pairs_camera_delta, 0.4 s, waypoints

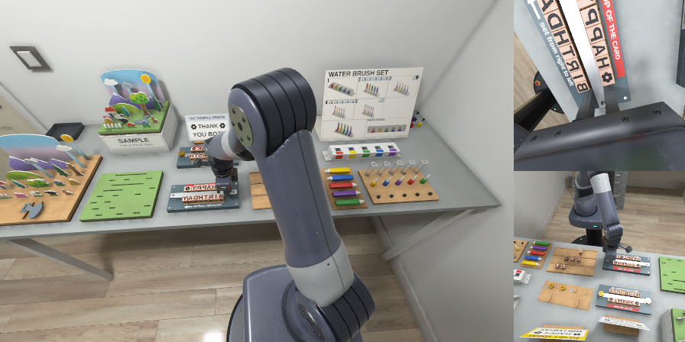R -109 74 769, 0 63 78, -7 -78 63, 19. Base. Camera 685, 0 -62 -78

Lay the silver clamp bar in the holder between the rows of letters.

position x=+0 y=+3 z=+3 rotation rx=+0.1 ry=-0.1 rz=+0.1 grip=-19
